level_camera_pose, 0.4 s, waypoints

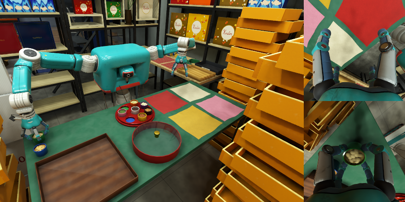R -568 611 621, 1 100 0, 75 -1 67, 49, tips 0 -31 123, 31 0 123, 0 31 123, -31 0 123. L 222 438 1142, 0 100 1, -81 0 -59, 126, tips 0 73 123, 73 0 123, 0 -73 123, -73 0 123. Base. Camera 648, 2 52 85, 100 -4 0
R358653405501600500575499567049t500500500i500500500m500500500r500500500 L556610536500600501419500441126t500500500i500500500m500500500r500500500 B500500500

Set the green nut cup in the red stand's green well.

R359641406501600500575499567034t500510497i487500496m500487496r512500496
